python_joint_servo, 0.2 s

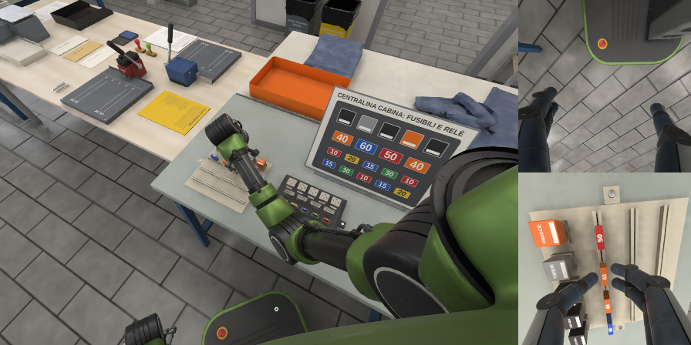R joints -15 22 91 -31 -95 -124, 602 -133 849, -6 7 -100, -65 76 9, 17, tips 0 -18 146, 12 17 147, -12 17 147. L joints 10 -38 111 -12 -108 -16, 129 253 630, 4 2 -100, -99 11 -4, 126, tips 0 75 145, 12 -74 147, -12 -74 147. Torso joints 572. Base. Head -21 56. Camera 98 -25 1566, 52 -20 -83, -35 -94 0
right.servo_j([-0.254, 0.380, 1.589, -0.546, -1.658, -2.158])
right.gripper.move(0.017)
right.move_thumb(0.000, -0.018, 0.146)
right.move_index(0.012, 0.017, 0.147)
right.move_middle(-0.012, 0.017, 0.147)
left.servo_j([0.175, -0.668, 1.929, -0.207, -1.891, -0.279])
left.gripper.move(0.126)
left.move_thumb(0.000, 0.075, 0.145)
left.move_index(0.012, -0.074, 0.147)
left.move_middle(-0.012, -0.074, 0.147)
torso.move(0.572)
base.move(0.000, 0.000, 0.000)
head.move(-0.360, 0.981)

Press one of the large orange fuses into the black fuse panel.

right.servo_j([-0.254, 0.373, 1.583, -0.544, -1.644, -2.150])
right.move_thumb(0.000, -0.018, 0.145)
head.move(-0.362, 0.982)
